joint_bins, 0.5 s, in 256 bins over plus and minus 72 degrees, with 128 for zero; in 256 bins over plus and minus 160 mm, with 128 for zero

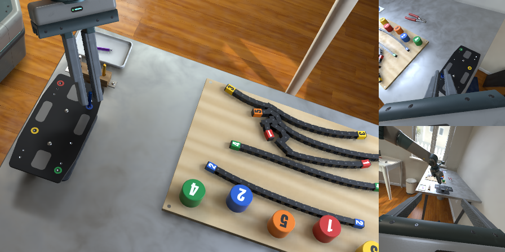R joints 26 22 -16 135 -133 73 -4, 596 -64 243, 65 70 -30, 75 -65 12, 128. L joints 91 28 -111 62 -109 48 54, 903 297 84, 57 8 -82, 13 -99 -1, 15. Torso joints 689. Camera 1411 152 839, -45 32 -83, 31 93 19

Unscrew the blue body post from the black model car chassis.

128 128 128 128 128 128 128 255 121 133 142 119 160 123 56 29 128
